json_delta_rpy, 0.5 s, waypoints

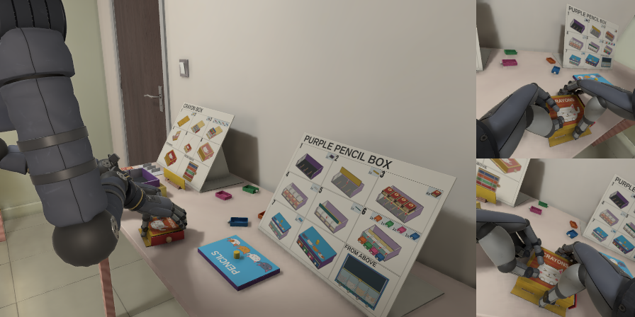R 420 -50 25, 21 16 -96, 90 -42 13, 94, tips 15 -7 125, 21 102 125, 3 101 125, -12 101 121, -26 96 106. L 427 -6 41, -31 -70 -64, -92 40 0, 3, tips 17 -33 123, 16 -60 124, 7 -44 72, -10 -40 64, -21 -39 58. Base. Camera -131 -782 506, 74 60 -29, 63 -77 0

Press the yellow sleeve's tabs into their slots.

{"right": {"position": {"x": -4.0, "y": -11.4, "z": 2.8}, "rotation": {"roll": 0.5, "pitch": 0.0, "yaw": 0.1}, "grip": 1.00, "thumb": {"thumb_x": -0.1, "thumb_y": -8.2, "thumb_z": -3.5}, "index": {"index_x": 0.0, "index_y": 8.5, "index_z": -2.9}, "middle": {"middle_x": 0.4, "middle_y": 9.4, "middle_z": -2.0}, "ring": {"ring_x": 0.0, "ring_y": 10.3, "ring_z": -1.9}, "little": {"little_x": -2.3, "little_y": 15.2, "little_z": -9.3}}, "left": {"position": {"x": -1.4, "y": -0.6, "z": -1.3}, "rotation": {"roll": 0.3, "pitch": 0.1, "yaw": -0.1}, "grip": 0.02, "thumb": {"thumb_x": -1.0, "thumb_y": -0.8, "thumb_z": 0.7}, "index": {"index_x": -0.2, "index_y": 0.6, "index_z": 0.2}, "middle": {"middle_x": 0.0, "middle_y": -0.1, "middle_z": -5.7}, "ring": {"ring_x": 0.0, "ring_y": 0.1, "ring_z": -4.3}, "little": {"little_x": 0.6, "little_y": -0.9, "little_z": -4.0}}, "base": {"forward": -0.2, "left": 0.0, "turn_left": 0.0}}
